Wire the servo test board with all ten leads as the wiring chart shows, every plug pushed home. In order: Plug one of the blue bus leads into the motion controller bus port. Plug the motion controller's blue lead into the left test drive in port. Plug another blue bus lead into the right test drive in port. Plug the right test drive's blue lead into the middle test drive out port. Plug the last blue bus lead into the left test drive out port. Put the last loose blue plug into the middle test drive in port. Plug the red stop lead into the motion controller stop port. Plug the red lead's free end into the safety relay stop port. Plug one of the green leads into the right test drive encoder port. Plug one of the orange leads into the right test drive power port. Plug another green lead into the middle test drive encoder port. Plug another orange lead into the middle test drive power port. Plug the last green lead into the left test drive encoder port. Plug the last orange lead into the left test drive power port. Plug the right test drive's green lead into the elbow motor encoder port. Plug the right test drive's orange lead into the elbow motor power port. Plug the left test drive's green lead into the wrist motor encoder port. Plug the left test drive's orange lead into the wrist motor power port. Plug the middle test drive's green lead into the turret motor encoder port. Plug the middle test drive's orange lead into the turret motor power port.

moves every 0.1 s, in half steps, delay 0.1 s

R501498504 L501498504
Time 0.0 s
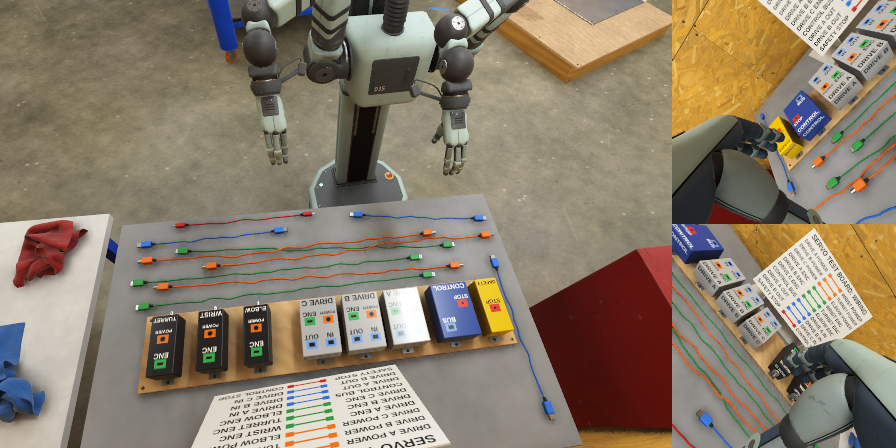C560 R477654397500600500519500402081t513490603i518589604m503590605r489590602e507596476 L573660396501600500481501598081t513510603i518411604m503411605r489410602e610605474

Lm500501500
Li498500500m500516499r500509501
Li497500500m500537488r500536496
Li496500500m501548468r502554473
Li497500500m502537463r502545457
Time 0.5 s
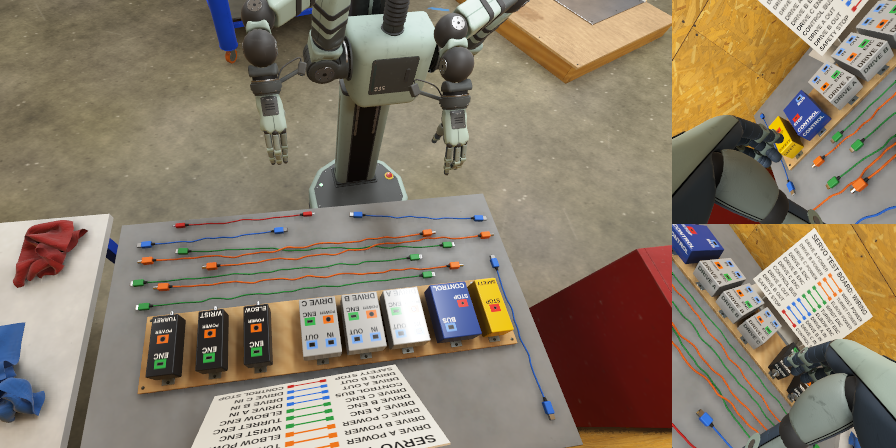C560 R477654397500600500519500402081t513490603i518589604m503590605r489590602e507596476 L573660396501600500481500598074t513510603i516411604m503437600r489433602e610605474

Lm502517472r502522461
Li499500500m501504487
Lm500501494r500501493
Lm500500496r500500496
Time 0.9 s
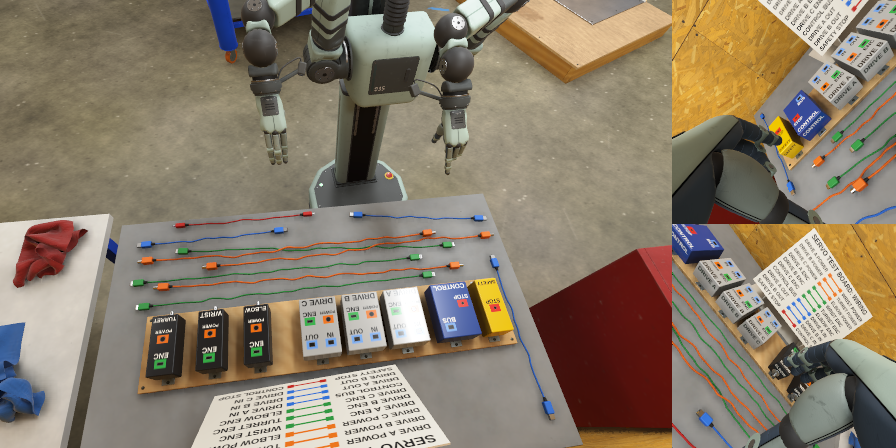C560 R477654397500600500519500402081t513490603i518589604m503590605r489590602e507596476 L573660396501600500481500598061t513511603i513411604m505463566r491467559e610605474

Rm500499500
Ri498500500m500484499r500491501 Lr500499498
Ri496500500m500463488r500464495
Ri496500500m501452468r502446473
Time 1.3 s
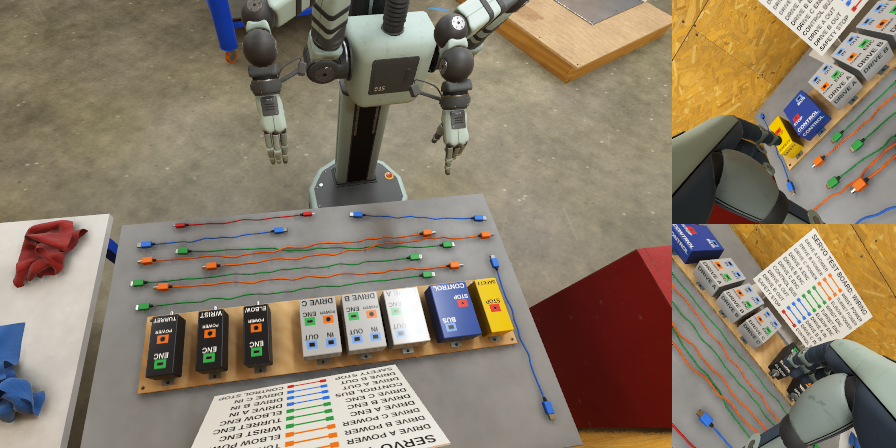C560 R477654397500600500519500402081t513490603i517589604m503581605r489585603e507596476 L573660396501600500481500598061t513511603i513411604m505463563r491466556e610605474

Ri497500500m502463463r502455456
Rm502483472r502479460
hold
Rm500499494r500500493
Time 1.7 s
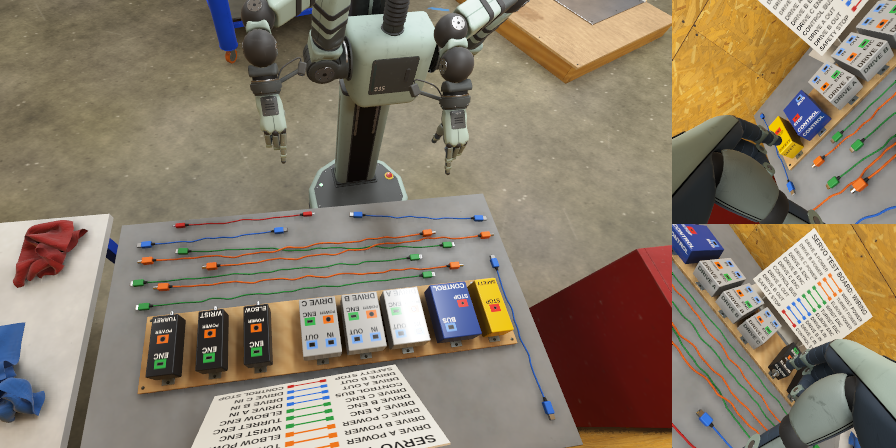C560 R477654397500600500519500402061t513490603i513589604m505537568r491533560e507596476 L573660396501600500481500598061t513511603i513411604m505463563r491466556e610605474

Rm500500496r500500497
R501494502 L501496502
R501486502e499488496 L501486502e499488498
R501472504e501472497 L501472502e501474497
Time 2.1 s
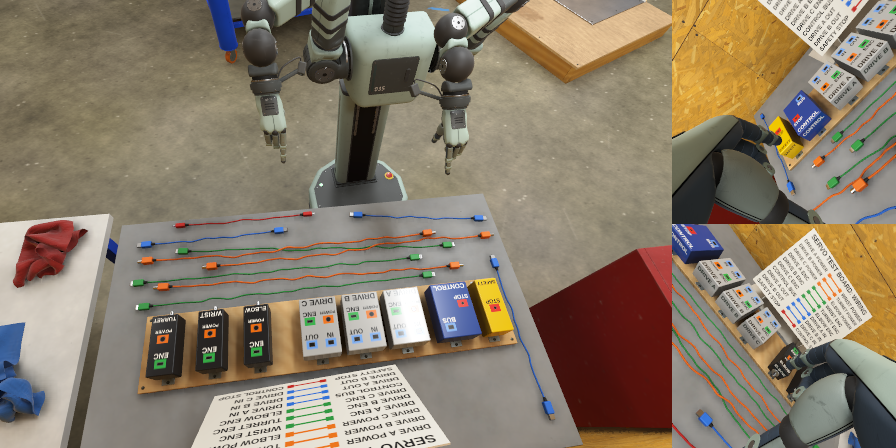C560 R477654397500600500519500402061t513489603i513589604m505537563r491534556e507596476 L573660396501600500481500598061t513511603i513411604m505463563r491466556e610605474

R501460504e501460497 L501460504e501462497
R503452503e499458498 L503452503e500458500
R503446503e498458501 L503446503e496456501
R501450504e497458499 L501452504e497458499
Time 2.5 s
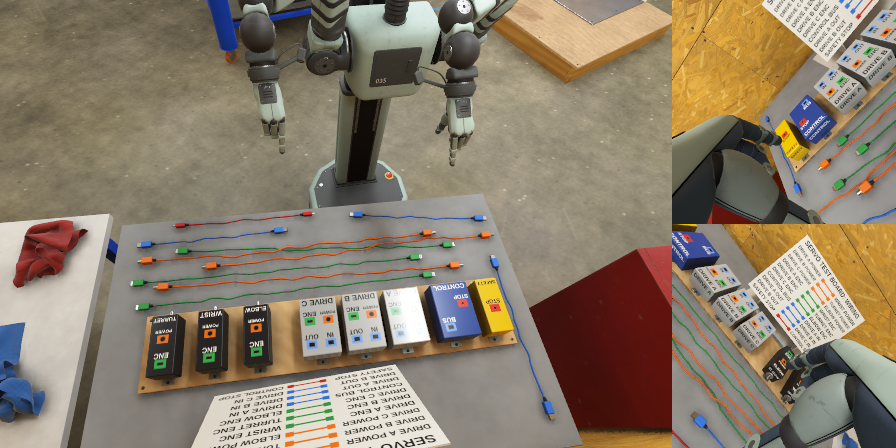C560 R477645397500600500519500402061t513489603i513589604m505537563r491534556e507589476 L573651396501600500481500598061t513511603i513411604m505463563r491466556e610597474

R501456502e499458498 L501458504e499460498
R501458502e499460496 L501458502e499460498
R501458502e499460498 L501458502e499460498
R501458504e499460498 L501458504e499460498
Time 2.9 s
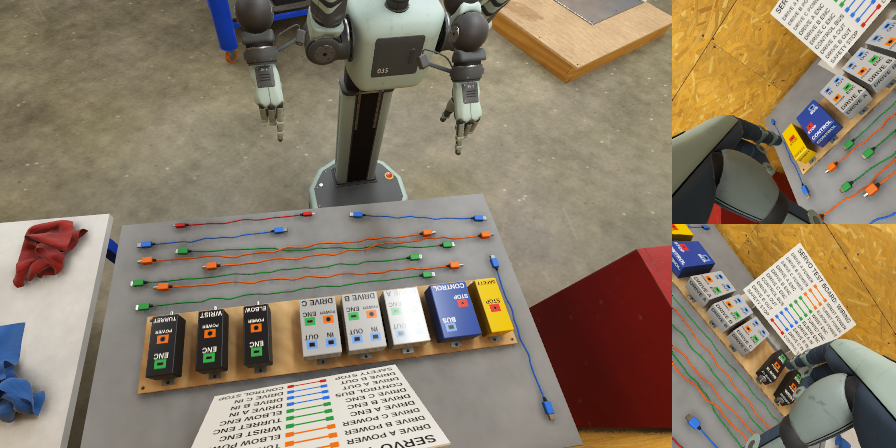C560 R477635397500600500519500402061t513489603i513589604m505537563r491534556e507579476 L573641396501600500481500598061t513511603i513411604m505463563r491466556e610588474

R503456503e501460497 L501458504e499460498
R503458503e501460497 L501458504e499460498
R501456504e499458498 L503456503e499460498
R501458504e499460498 L503458501e501460497
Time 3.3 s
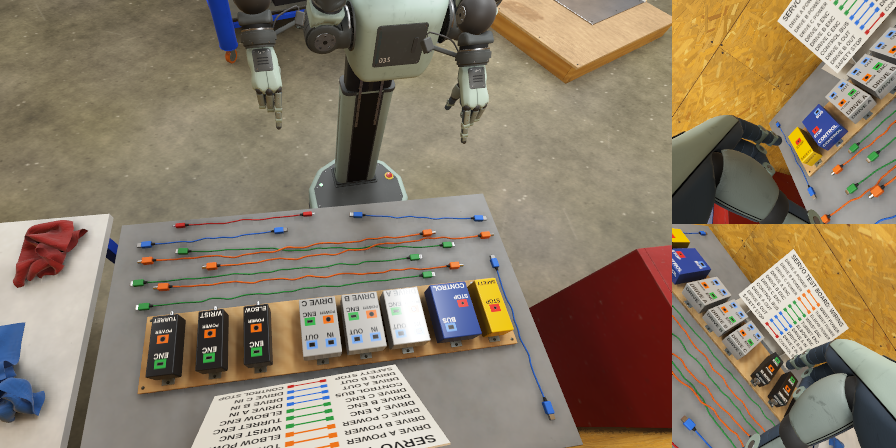C560 R477626397500600500519500402061t513489603i513589604m505537563r491534556e507571476 L573632396501600500481500598061t513511603i513411604m505463563r491466556e610579475

R501458502e500460496 L501460502e501460497
R501460502e500460496 L501460504e501460497
R501464504e500460496 L501464504e502460495
R501474504e502464495 L501474504e504466494
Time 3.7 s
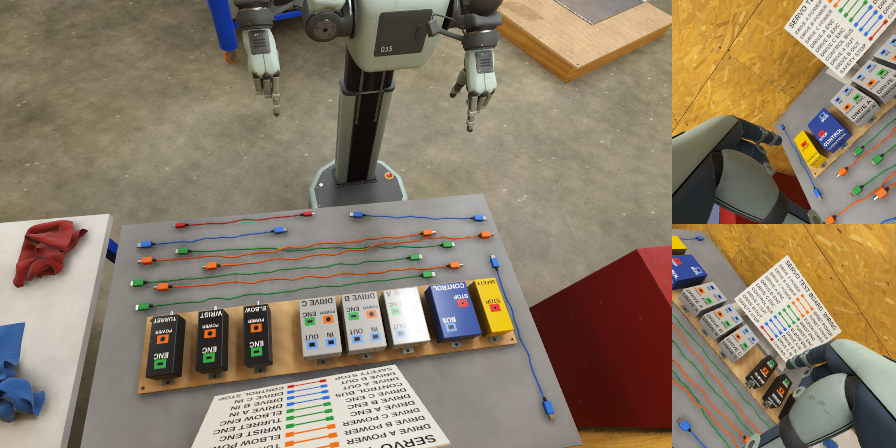C560 R477617397500600500519500402061t513489603i513589604m505537563r491534556e507562476 L573623396501600500481500598061t513511603i513411604m505463563r491466556e610570474

hold
hold
hold
hold
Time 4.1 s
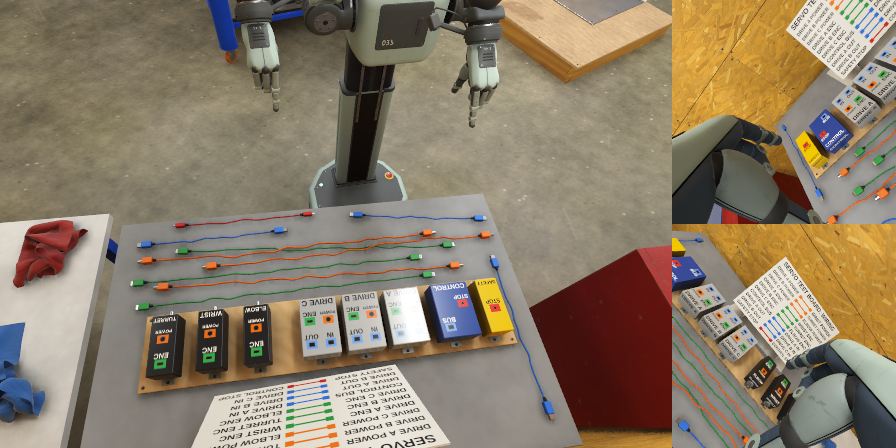C560 R477616397500600500519500402061t513489603i513589604m505537563r491534556e507557476 L573622396501600500481500598061t513511603i513411604m505463563r491466556e610566474

hold
hold
B503499500
B509497499
R502498499 B517494498
